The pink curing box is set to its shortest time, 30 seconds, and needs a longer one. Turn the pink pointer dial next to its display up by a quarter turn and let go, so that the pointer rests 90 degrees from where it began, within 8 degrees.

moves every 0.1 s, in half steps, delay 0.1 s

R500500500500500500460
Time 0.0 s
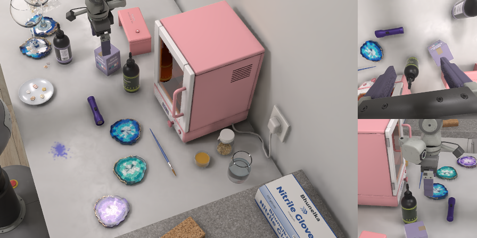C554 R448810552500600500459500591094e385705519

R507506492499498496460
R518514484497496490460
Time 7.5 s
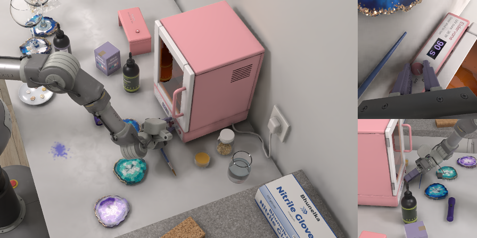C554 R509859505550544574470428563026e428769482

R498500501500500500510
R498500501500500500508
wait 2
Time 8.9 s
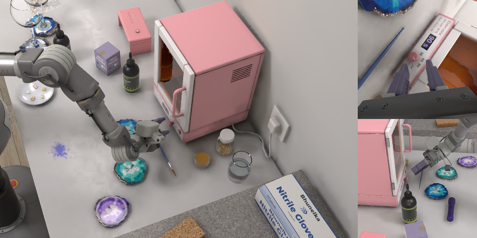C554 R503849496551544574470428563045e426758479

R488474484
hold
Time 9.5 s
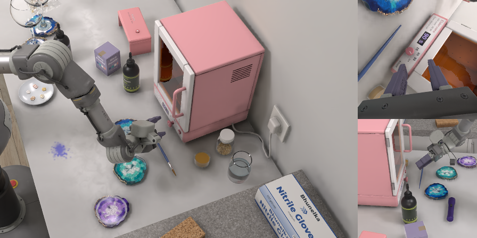C554 R500844492550544574470428563045e424753478

hold
hold
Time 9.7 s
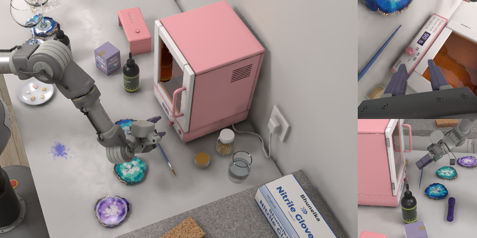C554 R500844492550544574470428563045e424753478

hold
hold
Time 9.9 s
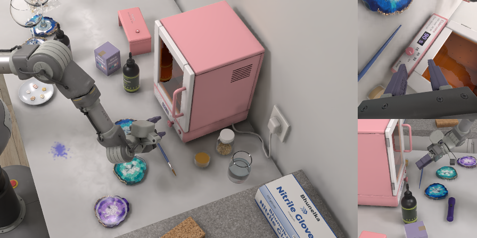C554 R500844492550544574470428563045e424753478

hold
hold
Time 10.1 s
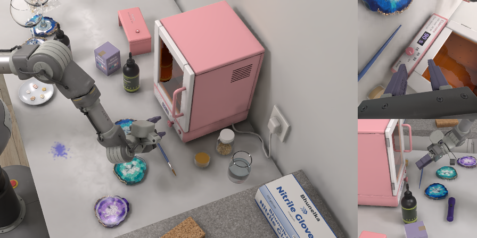C554 R500844492550544574470428563045e424753478

done
